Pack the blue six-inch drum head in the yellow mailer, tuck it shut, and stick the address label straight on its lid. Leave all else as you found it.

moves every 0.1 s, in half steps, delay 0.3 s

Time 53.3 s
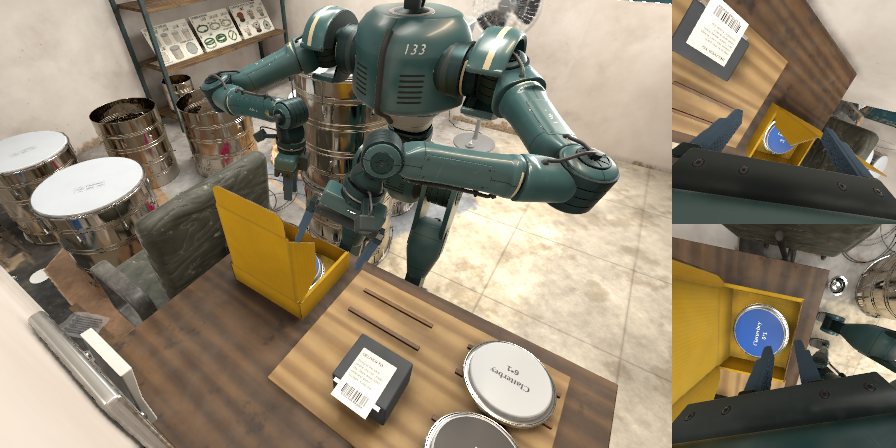C542 R465642432487599495516507599029e419598488 L491625363458590494412460525110e589586361

R481438470499468510500e493434489
R479444468497468509500e497444490 Le497506501
R477448463496466511500e501458490
R476454460499466510500
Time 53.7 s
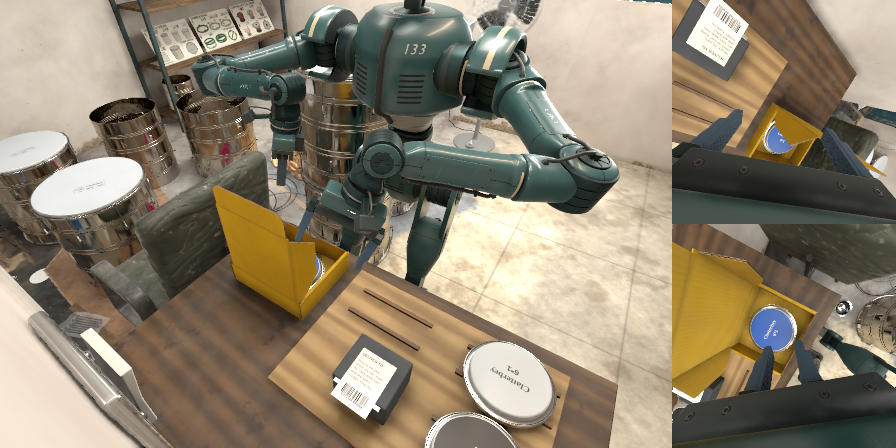C542 R462627427481598490489508599029e417585484 L491625363458590494412460525110e589586361

R474456458499466510500
R473464455497466509500
R473472455496466511500
R471478454498466512500
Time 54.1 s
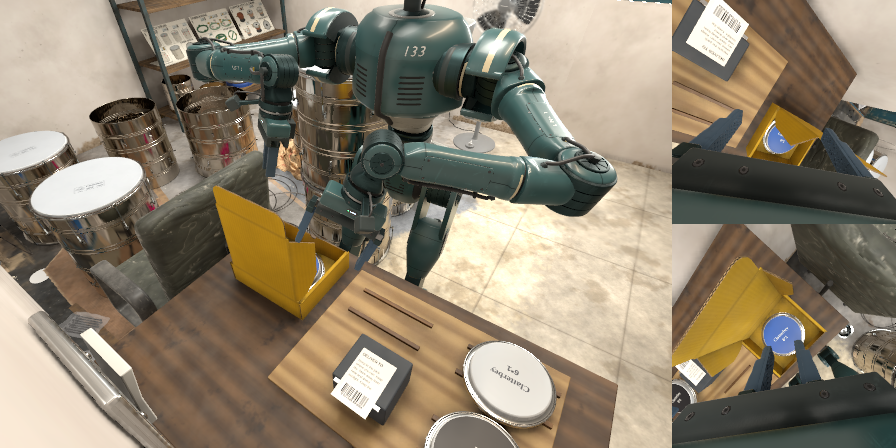C542 R457616419477596483464507593029e417576482 L491625362458590494412460525110e589588361

R469484454499466510500
R470492452497466509500
R471498454496466511500
R472504457496466511500
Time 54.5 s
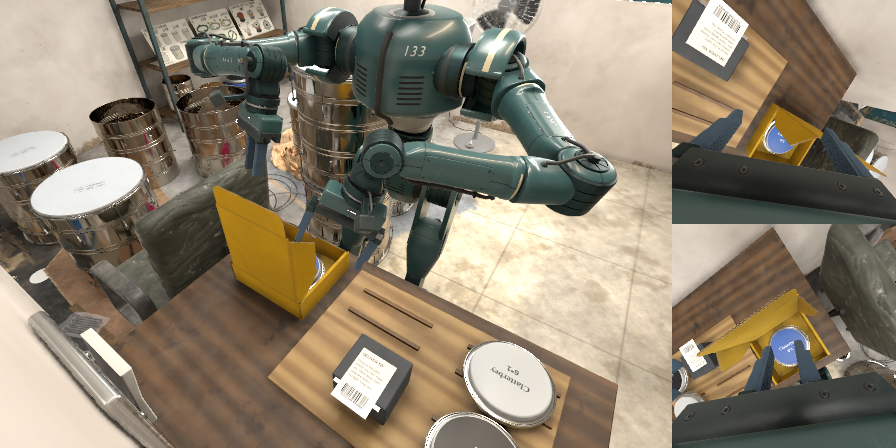C542 R451610409475594476441505580029e418573480 L491625363458590494412460525110e589588361

R476508460497468509500e500500500
R483506475498480506500
L500500500
hold
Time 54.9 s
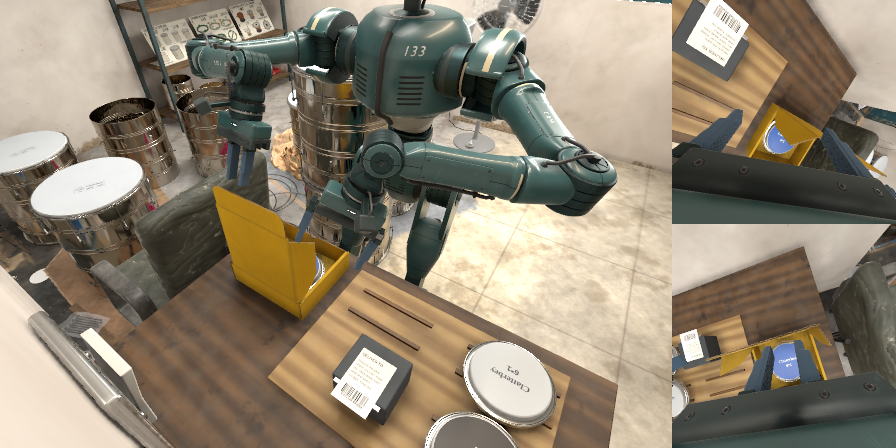C542 R444610399475591467422501563029e418573480 L491625363458590494412460525110e589588361

hold
hold
R494512500 L487514508509500492485
R487524500500498500500 L474528514517500487500
R490528505 L467534516522498486500
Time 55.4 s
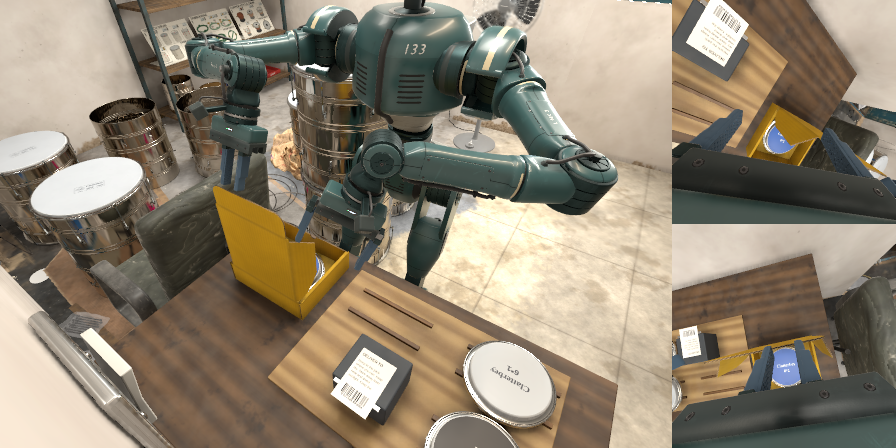C542 R443610397475590465418500558029e418573480 L491625363458590494412460525110e589587361

R502520511 L469534517522498486500
R519522530 L471534518520500484500
R529528546 L469532517520500486500
R530538544 L480520510513500492500
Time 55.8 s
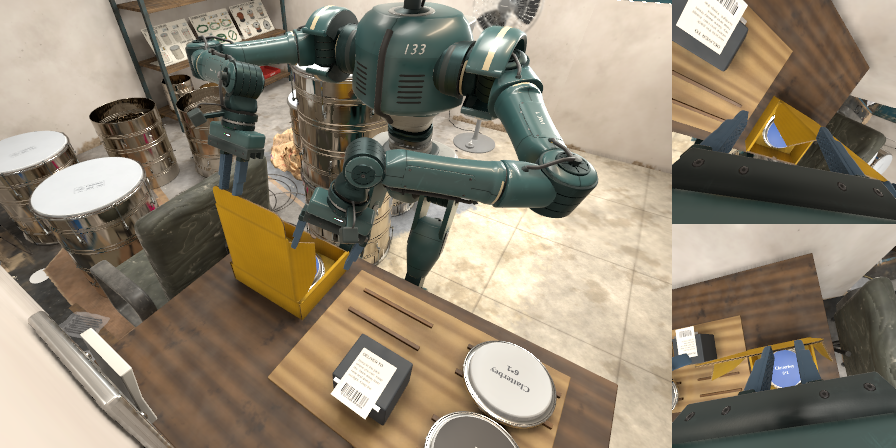C542 R441613397476590464418501557029e417574481 L487629365465593504409465520095e581589361

R522548535
R516560527
R511568518
R506560513e500522506 L496500499
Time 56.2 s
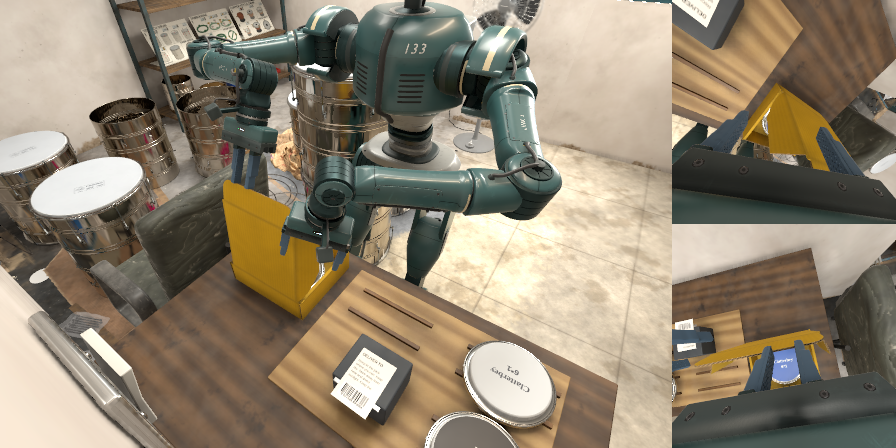C542 R447615405475589463418501557029e416576485 L481635369474595516406471516095e570591363

R504554508e501518503
R497552501e502518501
R494550494
R491542489
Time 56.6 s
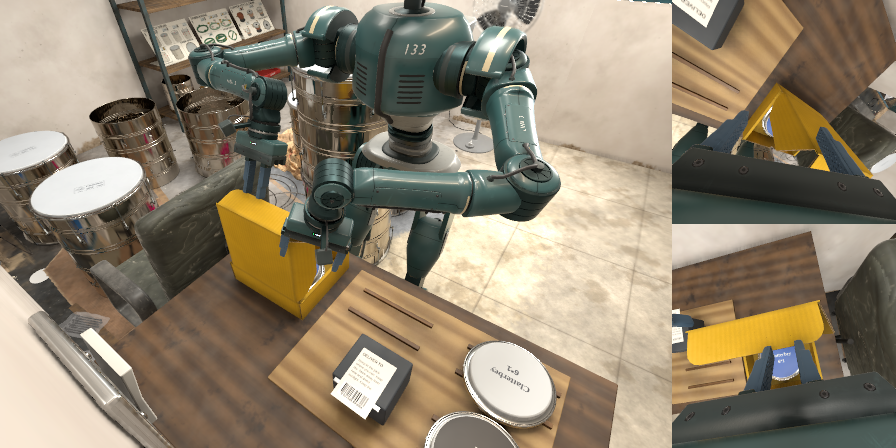C542 R449626409476590464418500557029e416581487 L481636368474595517406471516095e570591363

R490534486
R490526486
R493514489
R504482508
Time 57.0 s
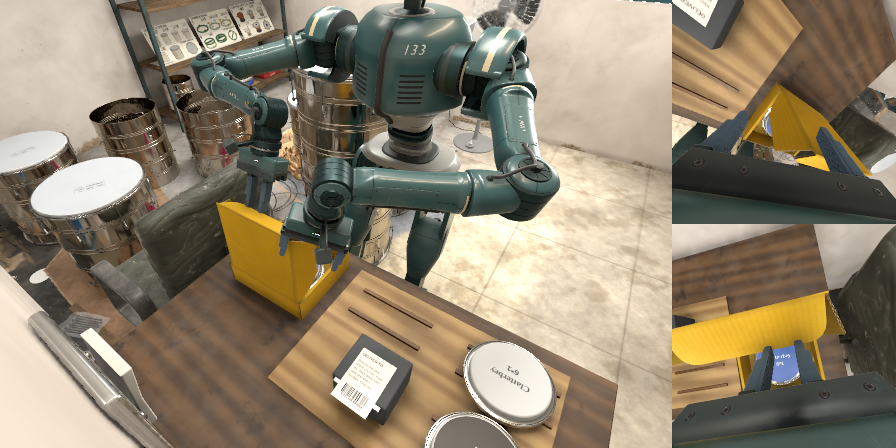C542 R448635408476590465418500557029e416584487 L481635368474595516406471516095e570591363

R515448524502500501531
R507424522
R494422513501502498540
R478442501500508487540
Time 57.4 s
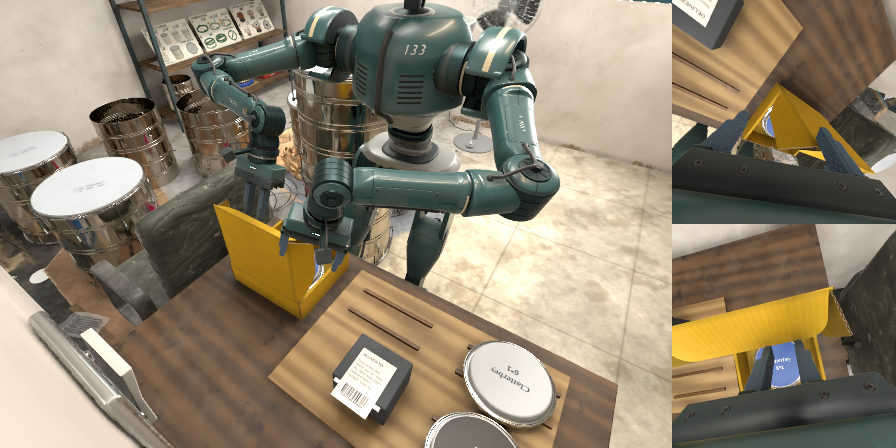C542 R448637407476590465418500557029e416585487 L481636368474595516406471516095e570591363

R471466492502514475540e495484520
R466480488501518471540e495488521 L500500500
R464484488501520471540e496494518
R463492490501520471533e499508516
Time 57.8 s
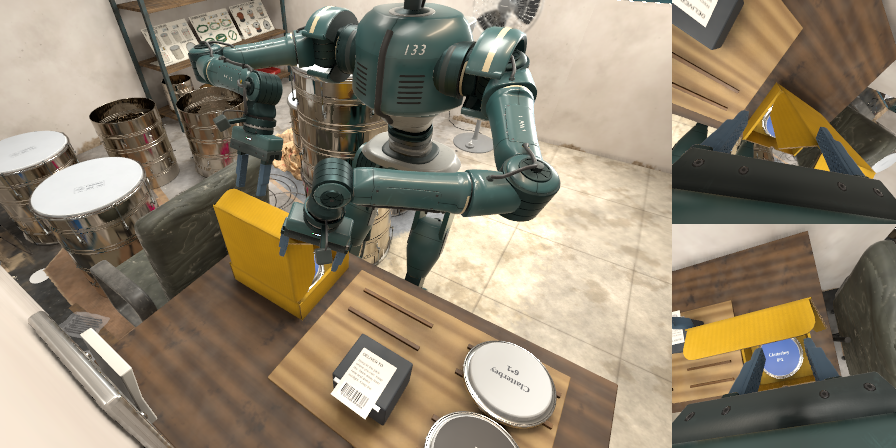C542 R447622410478591466420503559059e415579490 L481636368474595517406471516095e570591363

R463500492501520473500e499510516 Le500494500
R463514496501518473500
R465522497501518473500 L499502502
R471526499501520471500 L487496506
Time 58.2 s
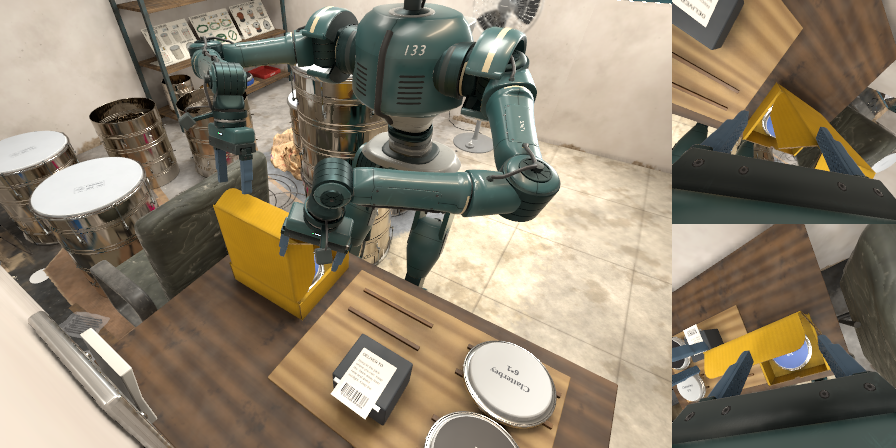C542 R439618407494595469431519570095e414578493 L481635368474595517406471516095e570590363

R478534501501518473489 L478500516
R484542503507512479500 L473502518
R493548502513504486500 L473502518
R498548499516500489500 L473500518
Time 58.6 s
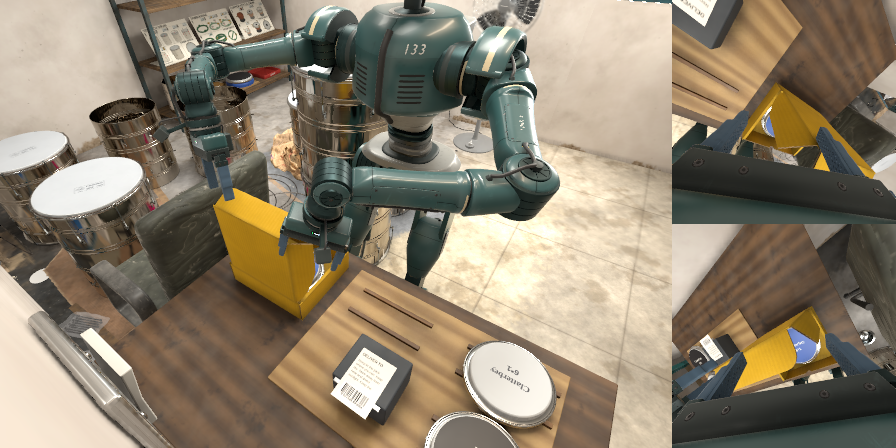C542 R432622407510595469447531579110e414581497 L480635369474595516406471516095e569591363

R498544499516500491500 L475500517
R497534503513500494500 L484500511
L492502504500500500500
L498500499
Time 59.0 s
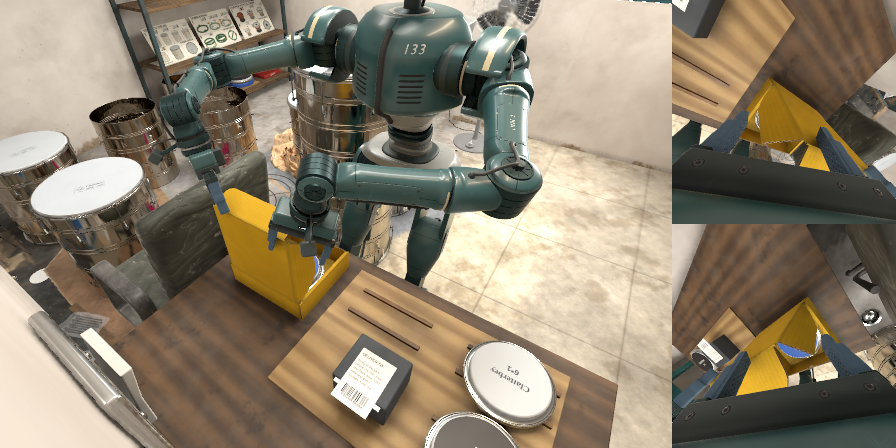C542 R430631407522595476456532584099e415585495 L474636373474595517406471516095e563591364

hold
hold
hold
R513498486503502499500 L484496511501498498505
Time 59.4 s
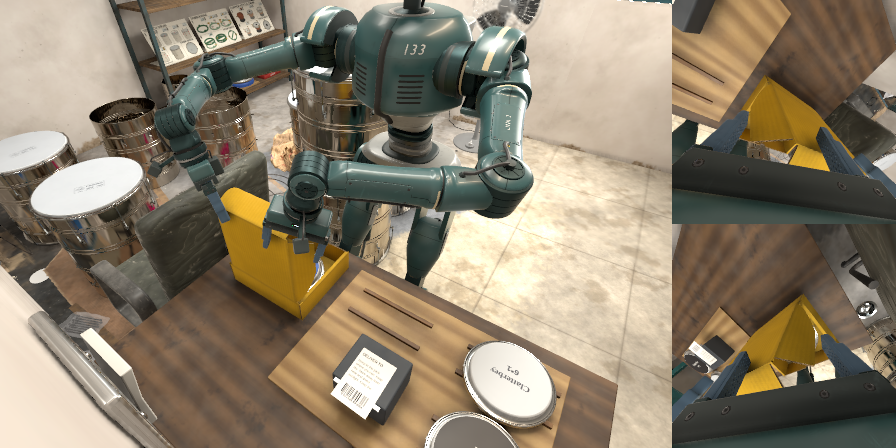C542 R429635407525595481457529586099e415587493 L472636374474595516405471516095e561591365

R523496476503504499493 L471492522503496497497
R518498483503506499500 L478496522505488497500
R508502494503512497482 L491504514505480497482
R506504500506518496500 L497506509506474496500
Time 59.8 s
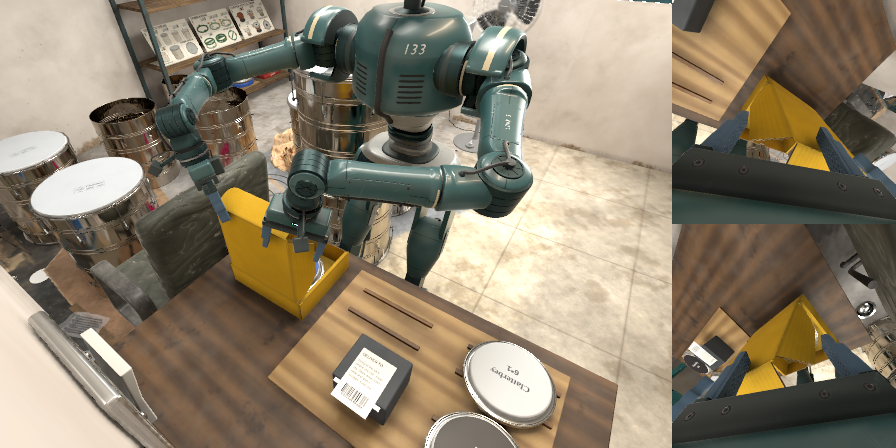C542 R430635406525595481457528586099e415587491 L471635376474595516405472515096e560591365

R506504502506524496489e499496504 L497506508508472494489
R506506502506526496500 L497506508506474496500
R508504503503526497496 L499506510503476499496
R511504504498518499500 L500504513499482502500
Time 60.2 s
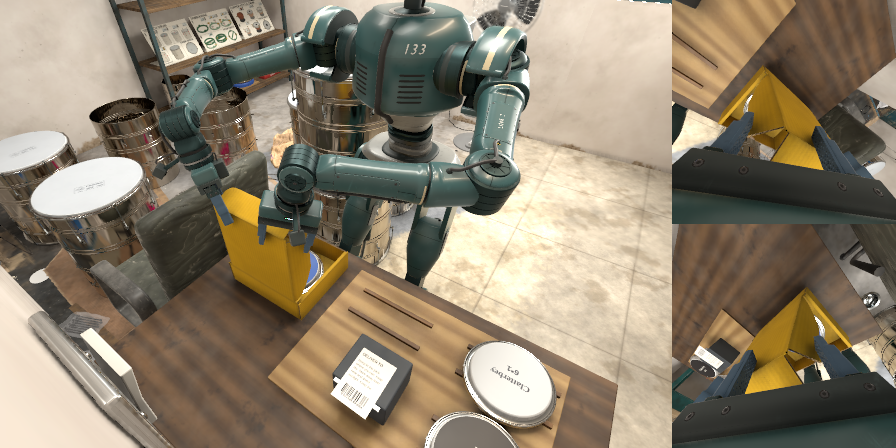C542 R433635404525595482468525591077e416587489 L468635379475595517403475498077e556591367

R513504506495510503493 L504504514496488505492
R514506515489506507500 L509506518491494508500
R515508524486502510500 L516508522486498510500
R516508527484500511500 L519508525485500512500
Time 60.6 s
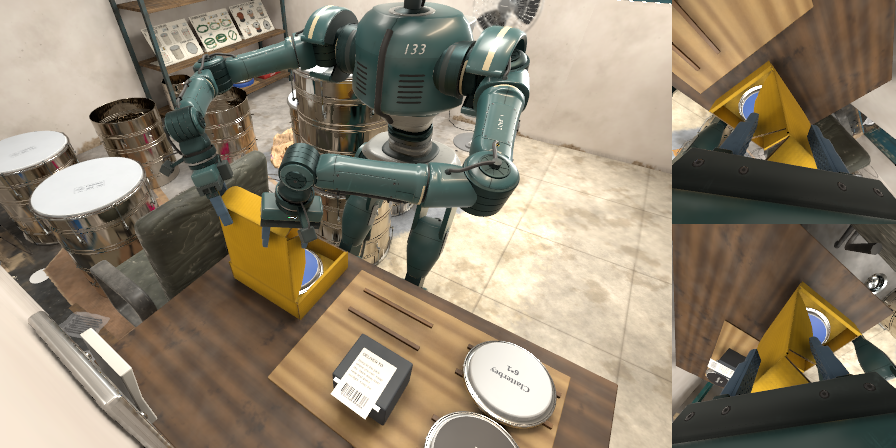C542 R435636404524595480482525595069e416587490 L468636381473595515404476484069e557591367

R516510527484500509493 L521510526485502512493
R520518534485500508500 L526518530486502510500
R523526544487498508497 L530528537487500508500
R525534544491498508500 L531534540489500507500
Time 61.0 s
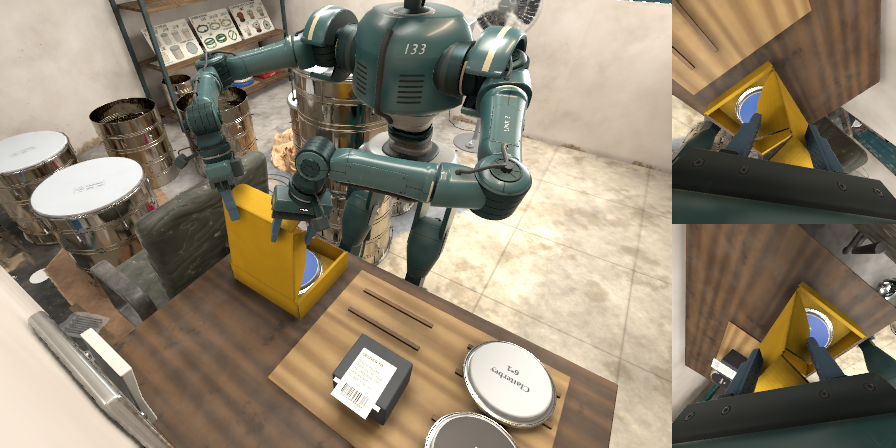C542 R438638409516594470482532593062e415588499 L471638385466594505407468484061e562593365

R523534537494500504500 L525532534494500506500
R516524520495500503500 L514520520497500503500
R506510506 L504508508
hold
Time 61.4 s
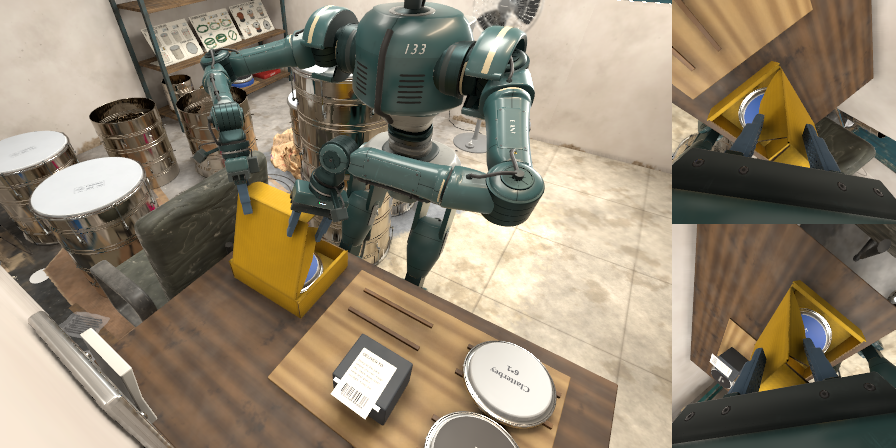C542 R443642417510592461480540589053e415589510 L477643393460592496409460488055e568596365

R500502500503500499500
hold
hold
R509520522497500503500 L507518522497500503500
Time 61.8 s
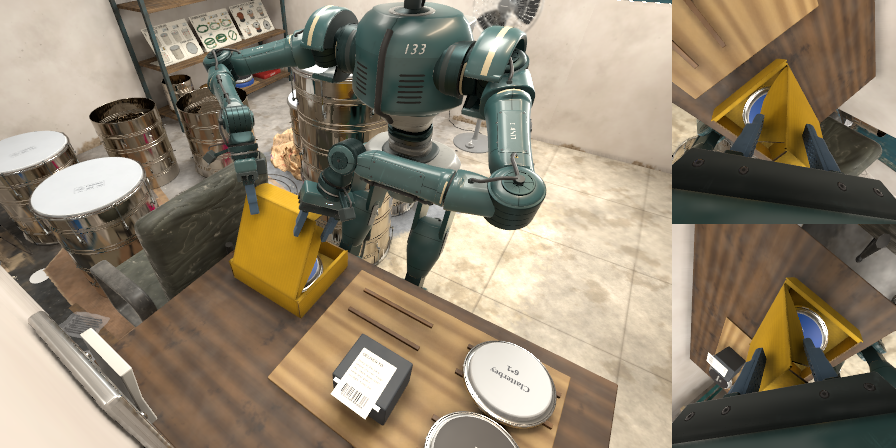C542 R445645420509591459479542588053e415590514 L479646396459591495410458489055e569598365

R519538542492500506503 L516538541492500506500
R523546546492498506500 L519546544491500508500
R520544534492496504511e507504530 L518544534494502506510
R511532523501486498500e501492517 L517532518502514501500
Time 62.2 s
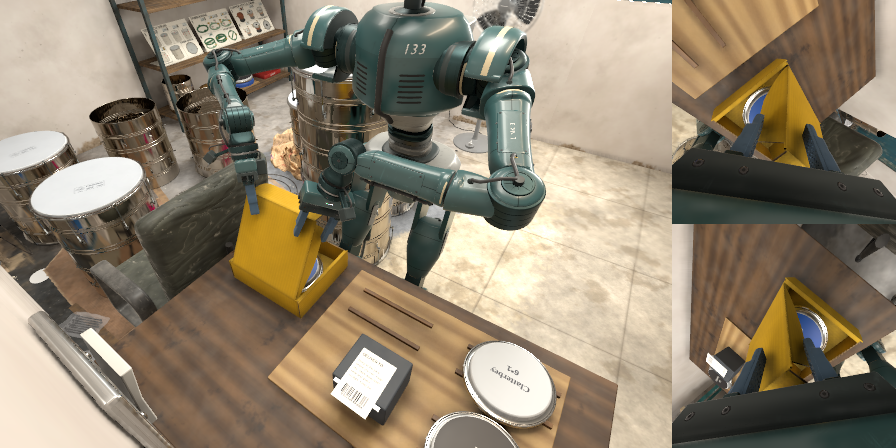C542 R445647421508590458479543588053e415590515 L480647397458591494410458489055e569599365

R501516517507474492510e499490508 L519518506510526495516
R494512519515470488500 L519512500518530491500
R495514521519474487509 L520514503521526488509
R500510519525488489500 L519510506519510481500
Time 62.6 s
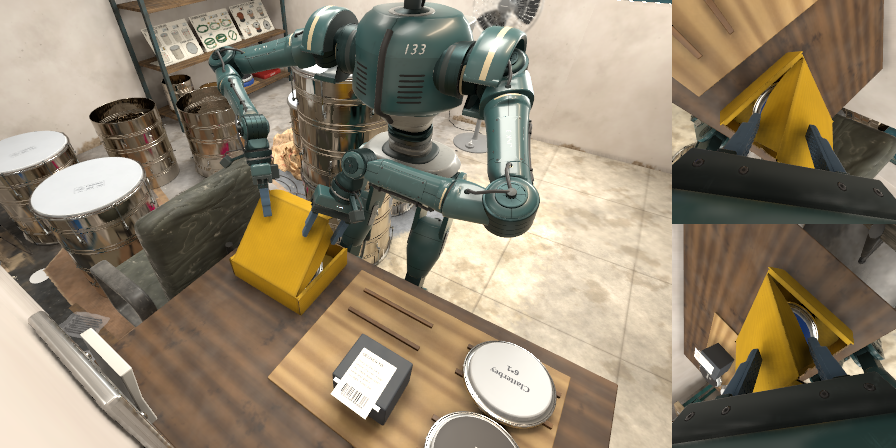C542 R449655429509589455474546585065e417591522 L484656404455589492411455495065e571604367

R504506518530506491505 L518506510517494474505
R507502517534516494500 L513502513516486472500
R509500516533520496507 L511500516514482471507
R510500514530520498500 L509500516513478473500
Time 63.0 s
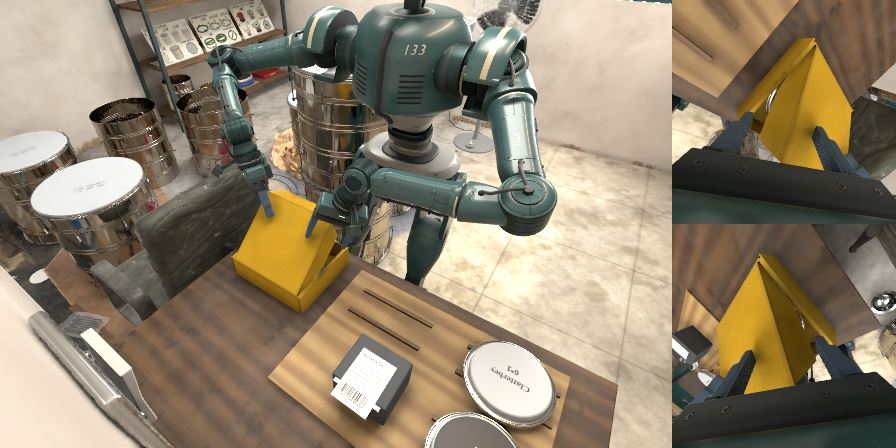C542 R448658433523592470463537585083e416590521 L488658405464592511407463504083e575602365

R511500512529522495508 L508500515515478475508
R511500512528522493500 L508500515517478476500
R511498512526524492504 L508498515518476479504
R513496511522526491500 L506496515518474483500
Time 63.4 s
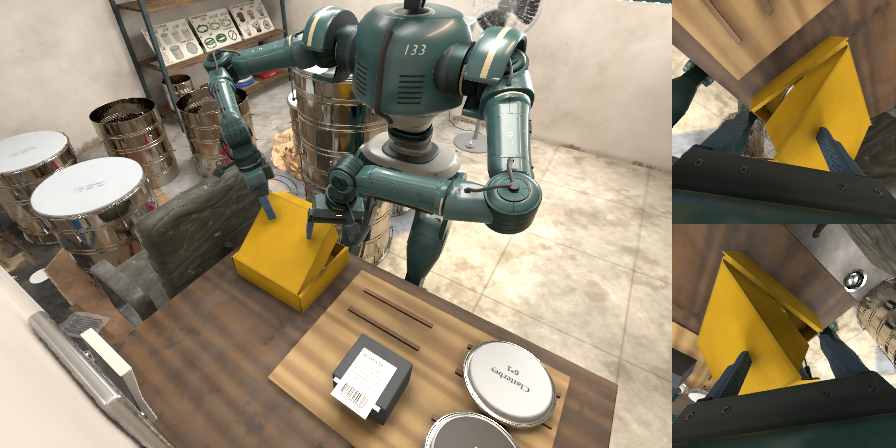C542 R450658437524596489477517596095e415591513 L490658408481596519402483488095e569601366

R515496507518528489500 L501496515517472487500
R515498501515530488500 L497498514516468491500
R516502497508532488496e500500506 L493502515511466498496
R515504494499534491500e501496517 L490504511508466503500
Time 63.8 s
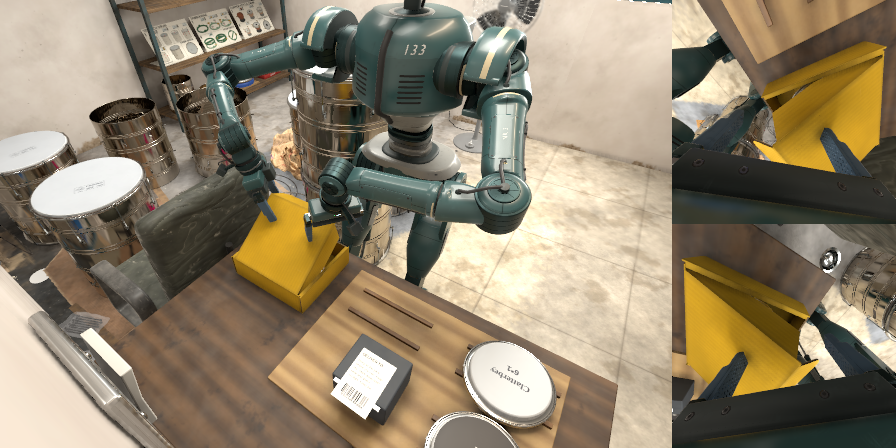C542 R453657439530595502496499600107e415592509 L492658411492595529405501469107e566603367

R515506494494536494490 L486506510504466508488
R511510491488532498500 L487510508497468514500
R510512489480526504491 L485514506490474518492
R504512489478516507500 L489512501488484517500
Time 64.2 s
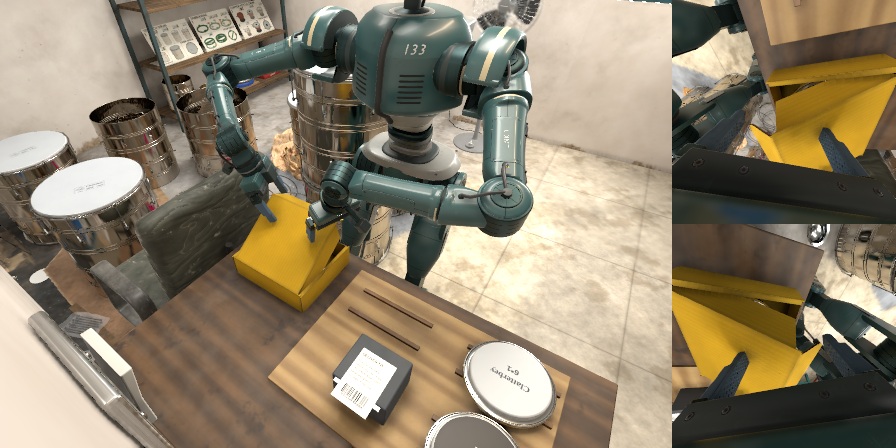C542 R456657439538592500519492598103e415592510 L490658414486592535415508447103e568605368

R501510492478506507492 L492510497486494516492
R499512491480500510500 L494512494482500515500
R498512493482496511491 L496512494482504515491
R496510494484494509500 L496510494487506513500
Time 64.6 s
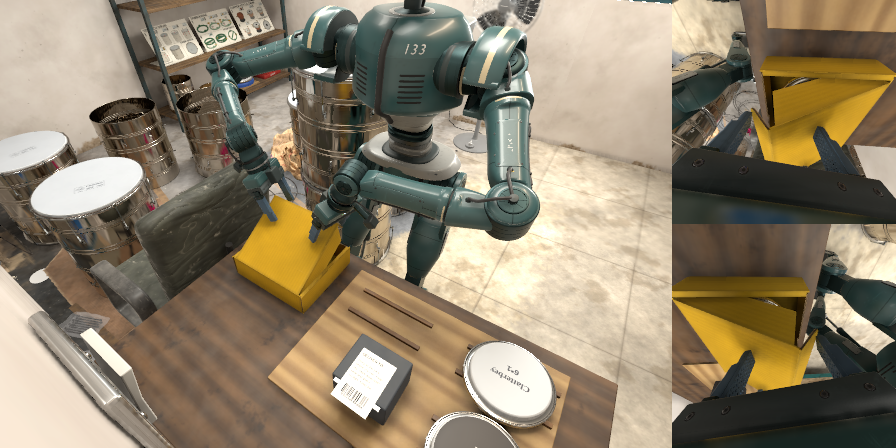C542 R458660437535592481538505592086e416592517 L488660415470592527427496432086e572608368

R495510496487494506491 L496510494491508508491
R494506494492492504500 L496506494494508504500
R496506494499490502490 L497504495498508499490
R496504494504490501490 L496504492499510496500
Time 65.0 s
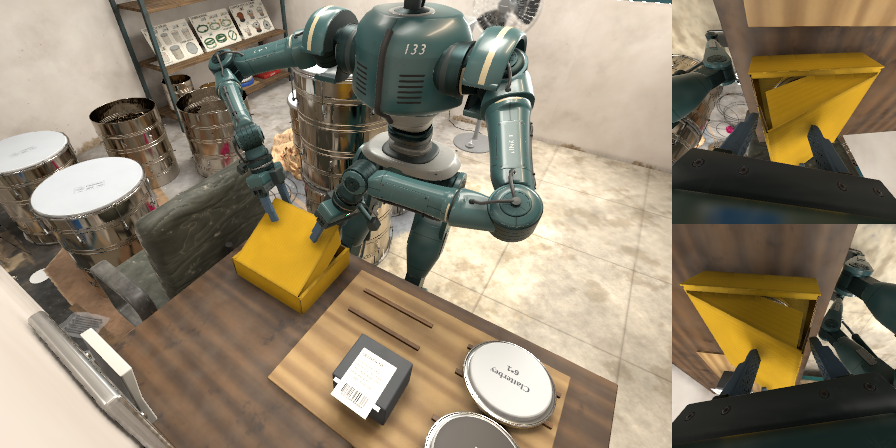C542 R458662435529590469535520591069e417593521 L487662414460590517427480435069e574610369

R497504497506490500500 L497504495502512494500
R498504499507492498500
R500504500
R502504501505496497496
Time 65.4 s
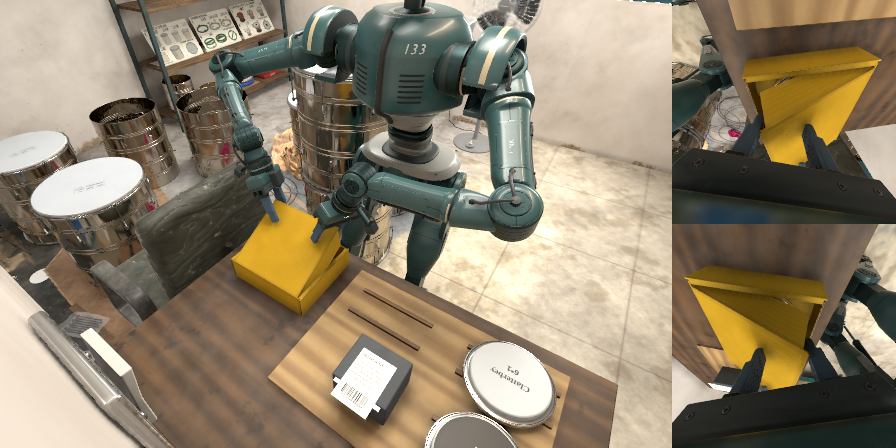C542 R457663434529590468529524593054e417593520 L486663413460590516423477440053e574609369

R502504501504496499509
hold
hold
hold
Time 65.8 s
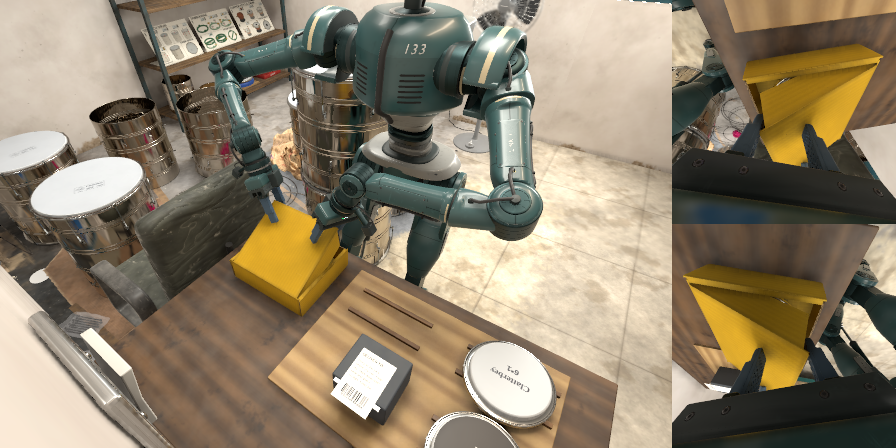C542 R456662433530590469527523593053e417593519 L485663413461590518422478442053e573608368

hold
R509516505505502497510 L507518504501498496506
R516530510505506497506 L514530509501496496507
R516536510498506499500 L515538511500496500500
R511534510493504502512 L509534510499498504512
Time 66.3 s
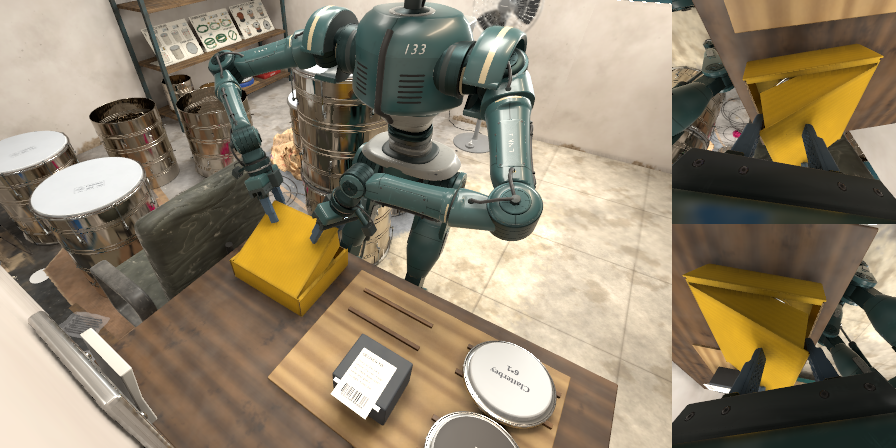C542 R456663434530591470527523594058e417593519 L486663413461590518422478442054e573608368

R508526513506504496500 L511528512506498496500e501506504
R508520515520504490521 L511520512515494486514
R506518513522506491500 L511518512518492483500
R508518513517508493507 L509518511513492487506
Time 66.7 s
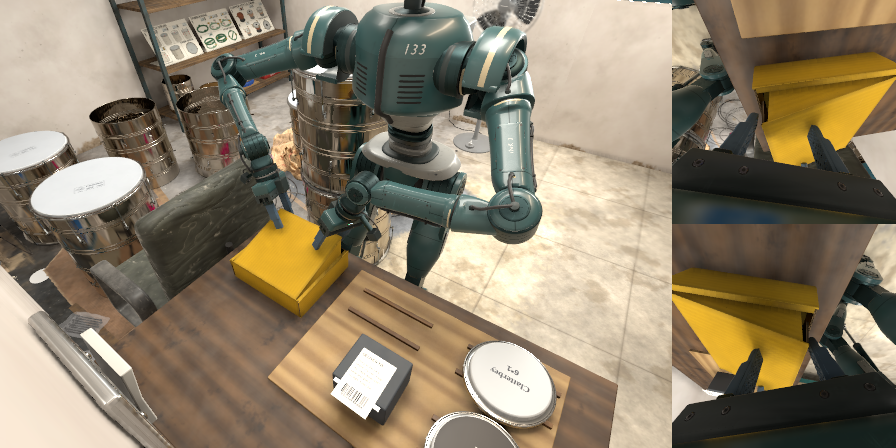C542 R459670436529590467531524592067e418596520 L488671415460590516424477440072e576612370

R507520511508506496500 L507520511504494493500
R504524506500504500500 L504524508500496500500
R501524503497502501500 L501524503
R499520502497500501500 L502520501497500501500
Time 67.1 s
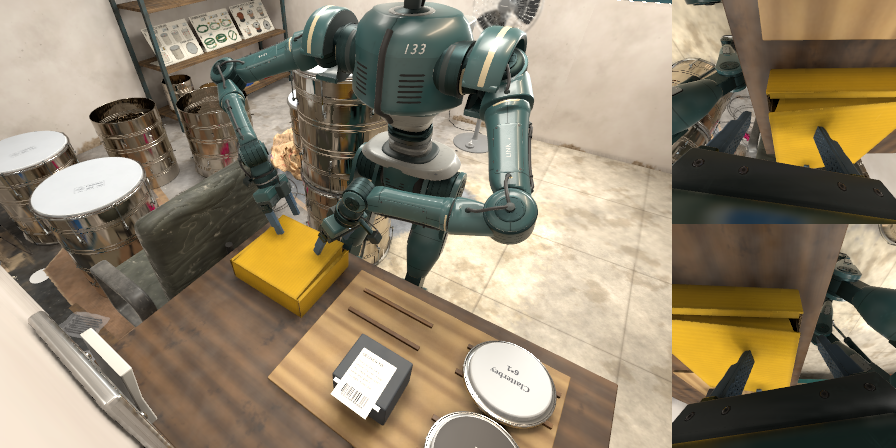C542 R461674439533592478536509593088e418598517 L490674417468592524426491434088e574613371

R500512500497500501500 L501512498497500501500
hold
hold
R508466490500496500500e493486489 L509470486500496500500
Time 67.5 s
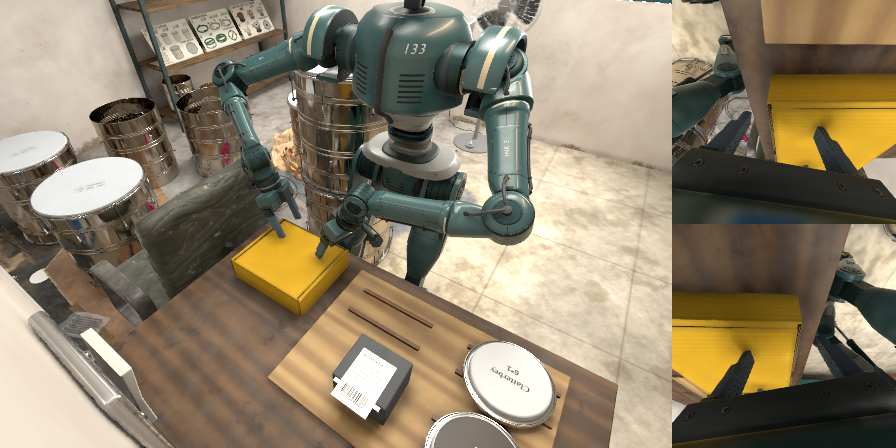C542 R461678439532591476537511592087e418599517 L491679418467592522426489433087e575615372

R518430479500490500500 L520438471500492500500
R529418465500484500500 L532432454500484500500
R538426456503480499500 L541446442501480498500
R545436450503478499500 L546460433501478498500
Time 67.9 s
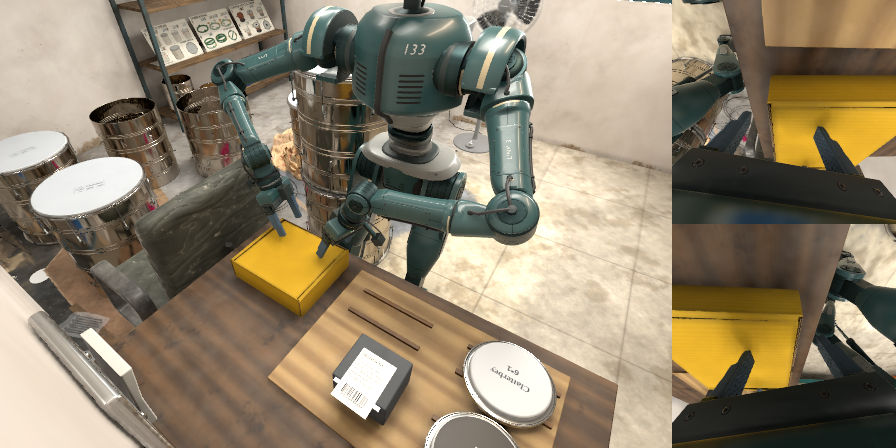C542 R462674438532591476535512593088e418599517 L492674416466592521428488432087e576615371

R546442444500476500500 L549470430500476500500
R549448443500476500500 L553476429500476500500
R552450440500476500500e510490408 L554480428500476500500e575462502
R552454440500476500500 L552486427500476500500e572462505
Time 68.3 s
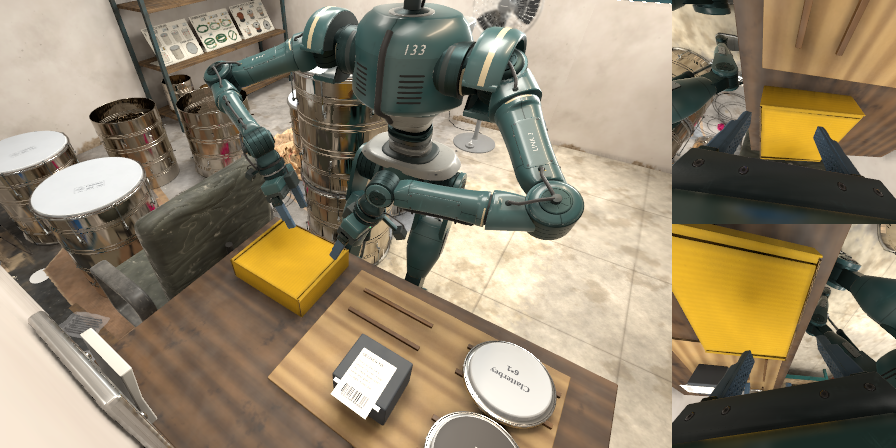C542 R471658428536592482521511597088e416596506 L501663403463592516439489421087e589607367

R553458438498478499500 L554488428500478500500
R553460438498478499500 L555490426500478500500
R550462441500478500500 L551492431500478500500
R533478465500486500500 L531496458500486500500
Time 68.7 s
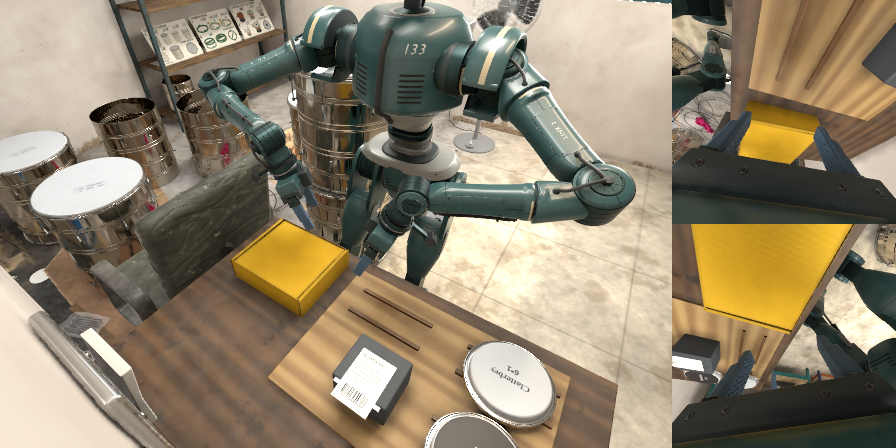C542 R482648415538592489503511599088e418595486 L513659387461592509454489412087e605599367

R511492487 L511500485
R498500499 L500500500
hold
hold
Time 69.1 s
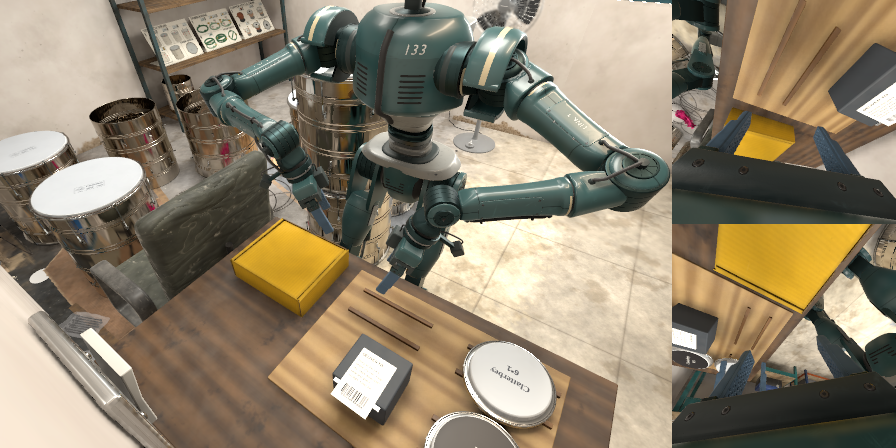C542 R491641406540592494490511599088e424593470 L522658375459591504466489407087e617594370

hold
Re496484499
R500500500e492464497
Re494454494
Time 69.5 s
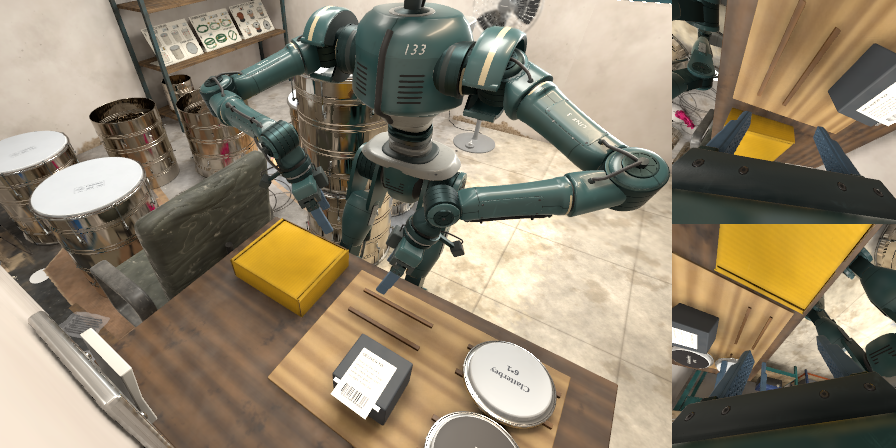C542 R490641406540592493491511599088e424593470 L521658375460591504466489407087e617594371

Re497450490
Re499456491
hold
hold
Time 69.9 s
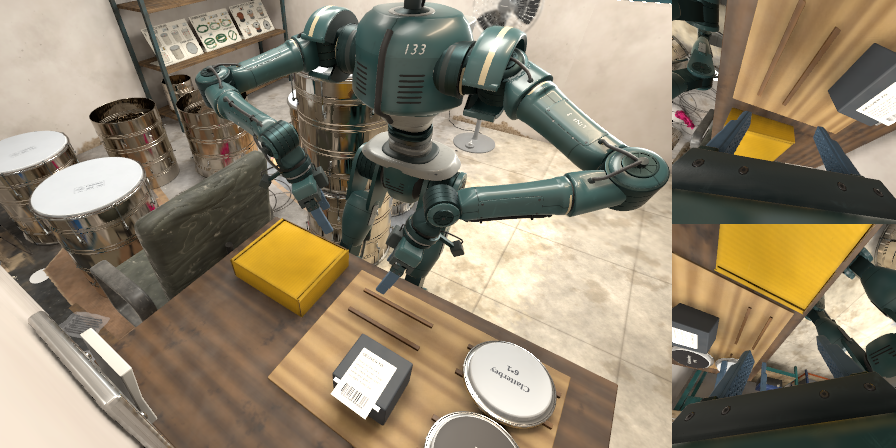C542 R490641406540592493491511599088e423587469 L521658375460591504466489407087e617594371

hold
B500500498
B500500490
B500500480
B500500469
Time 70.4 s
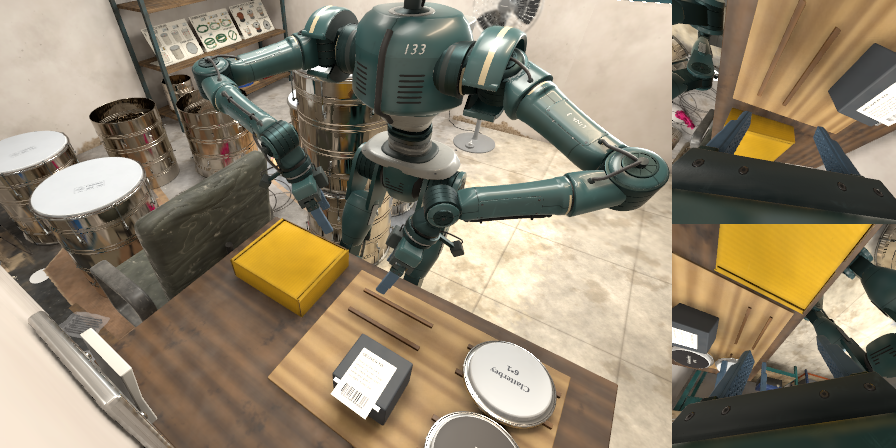C542 R490641406540592493490511599088e423582468 L521658375460591504466489407087e617594371

B499500459
B499500449
B500499442
B500499435
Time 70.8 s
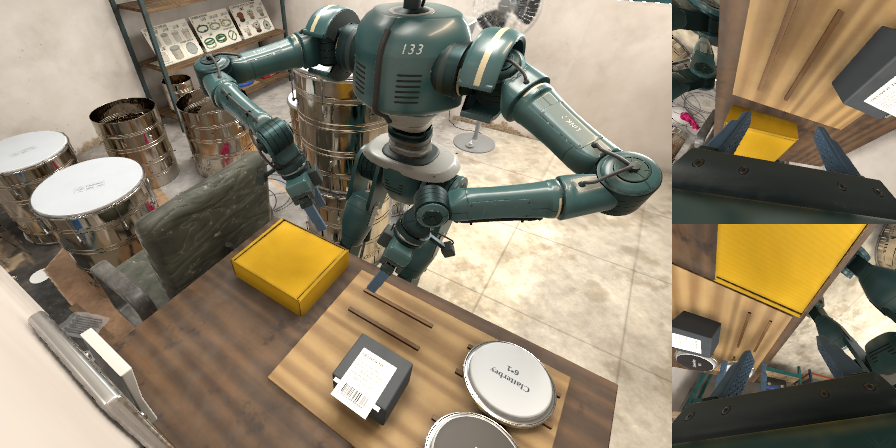C542 R486641409539592491496511599088e422582475 L516658377460591506460489409087e611594367

B499499429
L500500500 B499500425
B499500422
B500500421
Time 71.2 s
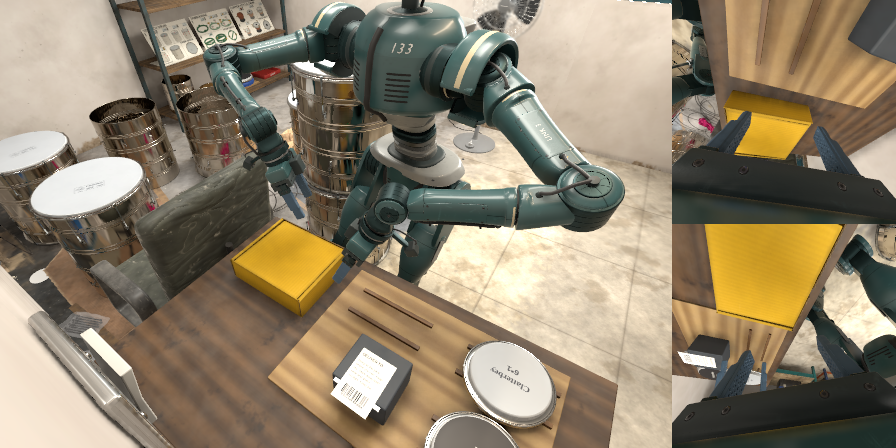C542 R475641420537592485513511598088e423582496 L498658384462591513445489417087e590594357

B500499421
B499499423
B499499426
B499500430
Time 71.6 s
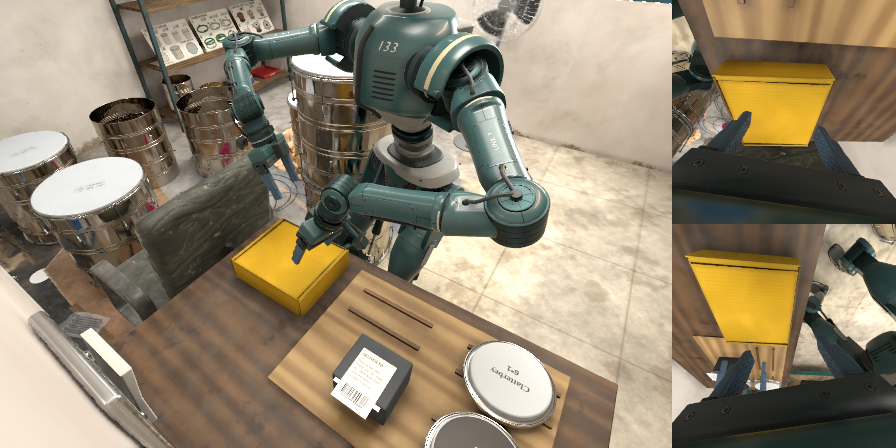C542 R462641438533592476536511593088e430582525 L476658397466591522427489432087e560594350

B500500436
B500500443
B500499452
B499499461
